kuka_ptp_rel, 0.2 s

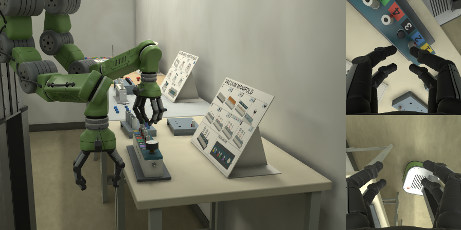R joints 43 -25 74 48 139 120 -99, 363 -461 935, 0 0 -100, -96 -27 0, 68, tips 18 -42 146, 18 42 146, -18 42 146, -18 -42 147. L joints -23 -12 49 76 119 150 112, 432 44 976, -2 -2 -100, -88 48 1, 21, tips 18 18 145, 18 -19 147, -18 -19 146, -18 19 146. Torso joints 831. Base. Camera 634 -1548 1384, -7 97 -23, 100 7 0

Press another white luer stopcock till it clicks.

R: GRIP(68.2)
L: PTP_REL {A1 0.00, A2 0.00, A3 0.04, A4 -0.01, A5 -0.05, A6 0.06, A7 -0.05}
L: GRIP(26.6)
L: SET_thumb({thumb_x 0.0, thumb_y 2.0, thumb_z 1.0})
